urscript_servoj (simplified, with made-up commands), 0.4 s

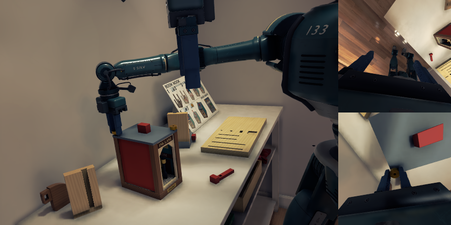R joints 84 22 -81 37 -99 91 148, 638 -274 224, -1 -1 -100, -72 70 0, 24. L joints 138 44 -111 102 -55 97 -126, 403 204 470, 0 0 -100, 0 -100 0, 110. Torso joints 444. Base. Camera 437 653 540, 1 -96 -28, -99 2 -11
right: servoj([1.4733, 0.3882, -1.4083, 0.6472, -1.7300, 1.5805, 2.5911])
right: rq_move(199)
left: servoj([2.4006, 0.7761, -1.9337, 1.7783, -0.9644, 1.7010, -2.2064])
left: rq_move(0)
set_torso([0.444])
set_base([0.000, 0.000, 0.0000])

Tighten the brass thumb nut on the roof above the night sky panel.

right: servoj([1.4700, 0.3870, -1.3973, 0.6440, -1.7305, 1.5830, 2.9150])
right: rq_move(255)
left: servoj([2.4006, 0.7769, -1.9338, 1.7784, -0.9646, 1.7010, -2.2069])
set_base([0.000, 0.000, 0.0001])
